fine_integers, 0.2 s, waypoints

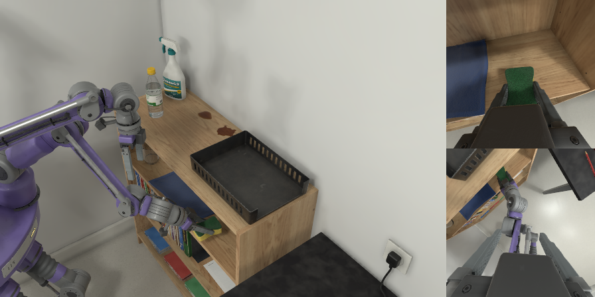R 436 85 459, 0 0 -100, 0 -100 0, 80. L 622 205 90, 57 42 -70, 60 -80 0, 48. Camera 863 -899 1351, -13 77 -62, 99 16 -1
43601,8535,45922,-31416,-13,4,8000,62159,20477,8981,-25616,-8472,-10706,4831

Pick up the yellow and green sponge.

43576,8522,45936,-31415,-13,-9,8000,58190,20030,12481,-25433,-8782,-10631,4600
